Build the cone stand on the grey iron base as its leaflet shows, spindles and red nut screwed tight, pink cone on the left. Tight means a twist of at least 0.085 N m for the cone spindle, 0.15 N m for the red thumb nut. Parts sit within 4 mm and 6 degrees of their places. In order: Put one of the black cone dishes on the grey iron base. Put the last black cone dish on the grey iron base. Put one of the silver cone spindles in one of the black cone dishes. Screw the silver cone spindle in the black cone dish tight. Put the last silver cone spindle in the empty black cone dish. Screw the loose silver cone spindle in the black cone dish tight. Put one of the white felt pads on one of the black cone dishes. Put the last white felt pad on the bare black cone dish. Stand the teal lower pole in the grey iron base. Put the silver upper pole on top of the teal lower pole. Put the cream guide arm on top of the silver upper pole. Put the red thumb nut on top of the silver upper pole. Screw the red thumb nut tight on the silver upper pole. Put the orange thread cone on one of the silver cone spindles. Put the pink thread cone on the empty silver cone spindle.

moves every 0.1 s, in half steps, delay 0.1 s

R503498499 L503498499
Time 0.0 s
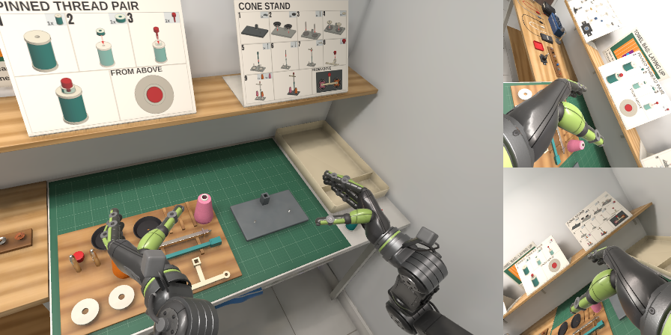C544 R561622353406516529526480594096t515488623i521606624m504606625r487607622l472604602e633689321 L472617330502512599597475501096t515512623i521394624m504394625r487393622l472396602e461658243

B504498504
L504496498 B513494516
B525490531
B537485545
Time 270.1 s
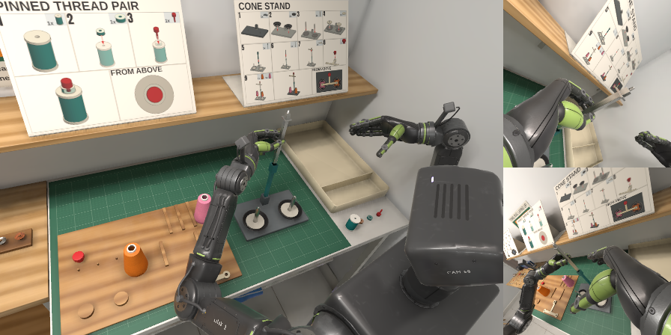C544 R603626413417542463459500591096t515488623i521606624m504606625r487607622l472604602e673679394 L543641423590501543543493410006t515465624i524445626m506443625r490457556l478458551e497684319

L499500497t506476491i497513495
hold
hold
hold
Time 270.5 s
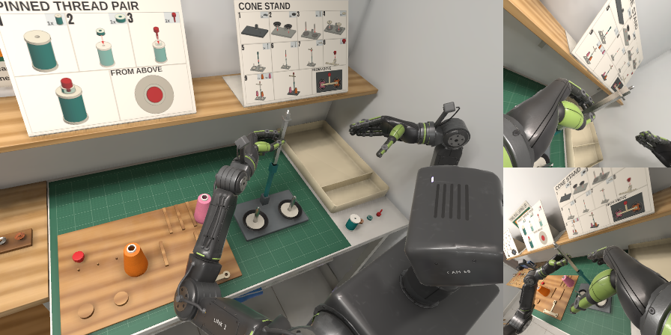C544 R603626413417542463459500591096t515488623i521606624m504606625r487607622l472604602e673679394 L543641423590501543543493410006t515465624i524444626m506443625r490457556l478458551e497685319

L500498496
L500498496501498498500
L499498494504498498500
L500496496504498498500
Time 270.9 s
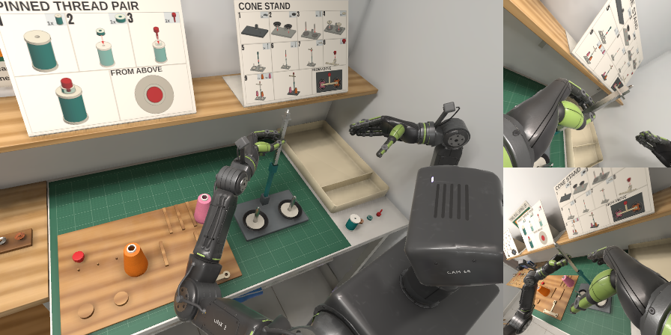C544 R603626413417542463459500591096t515488623i521606624m504606625r487607622l472604602e673679394 L543641423590500543543493410006t516465624i524444626m506443625r490457556l478458551e498685319

L500498496
L500500496
L499502497
L499502497
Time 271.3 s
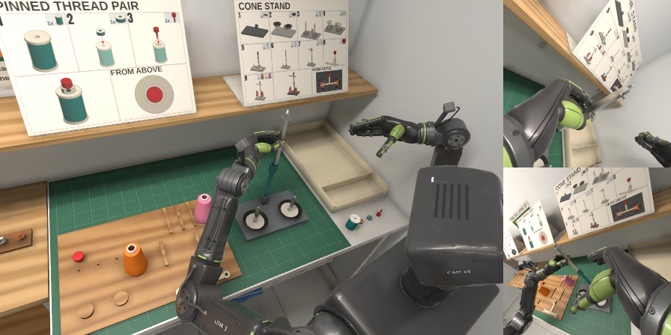C544 R603626413417542463459500591096t515488623i521606624m504606625r487607622l472604602e673679394 L543641422590499544544494410006t516465624i524444626m506443625r490457556l478458551e498686318

L499502497
L500502496
L500502496t504477491i497515494
L499500497
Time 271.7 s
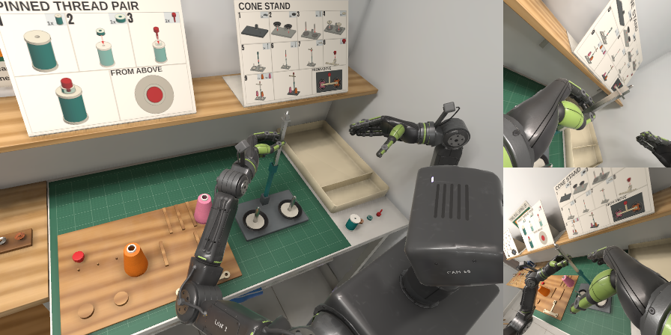C544 R603626413417542463459500591096t515488623i521606624m504606625r487607622l472604602e673679394 L543643422590499544544494410006t516465624i524444626m506443625r490457556l478458551e498687318

L499502497
L499502497
L499504497
L499498497
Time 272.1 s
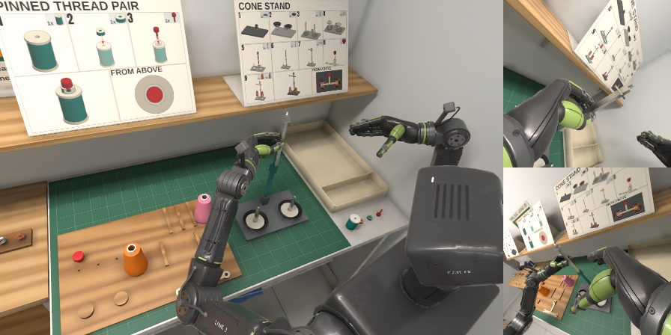C544 R603626413417542463459500591096t515488623i521606624m504606625r487607622l472604602e673679394 L543643422590499544544494410006t517465624i526444626m506443625r490457556l478458551e499687318

L499496497
hold
hold
hold
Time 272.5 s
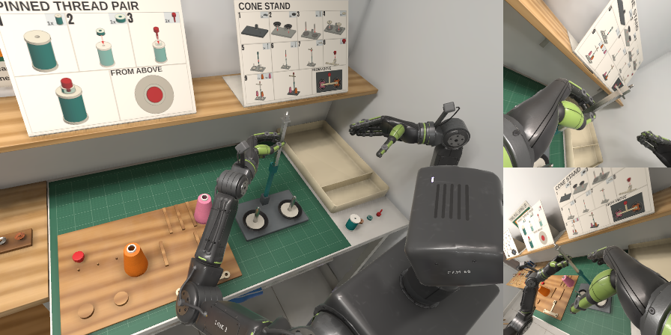C544 R603626414417542463459500591096t515488623i521606624m504606625r487607622l472604602e673679394 L543643422590499544544494410006t517465624i526444626m506444625r490457556l478458551e499687318

hold
L499488497
L499482497
L499484497
